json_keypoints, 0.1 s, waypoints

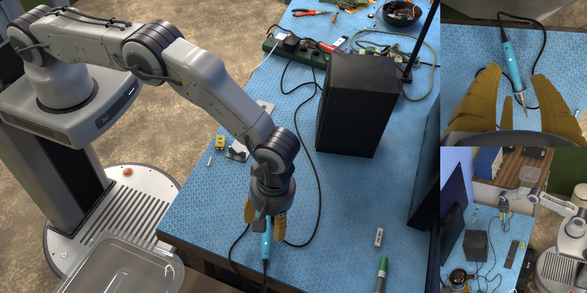R 626 -66 55, 0 0 -100, -95 -32 0, 62. Camera 730 -468 785, -31 58 -76, 91 42 -4
{"arm": {"points": [626.2, -66.0, 174.9, 664.6, -53.0, 54.8, 587.3, -79.1, 55.0]}}

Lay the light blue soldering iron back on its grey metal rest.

{"arm": {"points": [626.1, -66.7, 165.0, 664.2, -53.3, 45.0, 587.7, -78.9, 45.0]}}
